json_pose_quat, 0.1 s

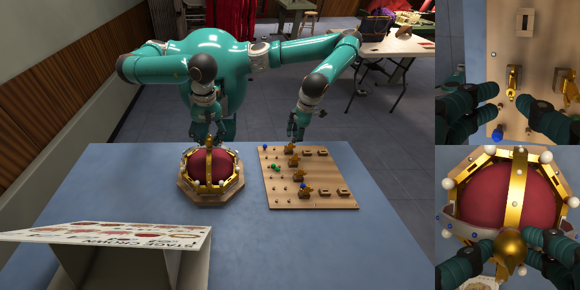R 532 66 993, 0 1 -100, -30 95 1, 24, tips 0 -20 145, 12 21 146, -12 20 146. L 381 378 903, -11 -1 -99, 99 10 -11, 15, tips 0 16 145, 12 -16 146, -12 -16 146. Base. Camera 988 157 1421, -71 -10 -70, -12 99 -2
{"right": {"position": [0.532, 0.066, 0.993], "rotation": [0.002, -0.153, 0.988, 0.003], "gripper": 0.024, "thumb": [0.000, -0.020, 0.145], "index": [0.012, 0.021, 0.146], "middle": [-0.012, 0.020, 0.146]}, "left": {"position": [0.381, 0.378, 0.903], "rotation": [0.040, -0.669, -0.741, 0.041], "gripper": 0.015, "thumb": [0.000, 0.016, 0.145], "index": [0.012, -0.016, 0.146], "middle": [-0.012, -0.016, 0.146]}, "base": [0.000, 0.000, 0.000]}

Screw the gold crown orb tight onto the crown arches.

{"right": {"position": [0.531, 0.067, 0.992], "rotation": [0.003, 0.043, 0.999, 0.003], "gripper": 0.009, "thumb": [0.000, -0.010, 0.142], "index": [0.012, 0.013, 0.145], "middle": [-0.012, 0.013, 0.145]}, "left": {"gripper": 0.016, "thumb": [0.000, 0.017, 0.145], "middle": [-0.012, -0.017, 0.146]}}
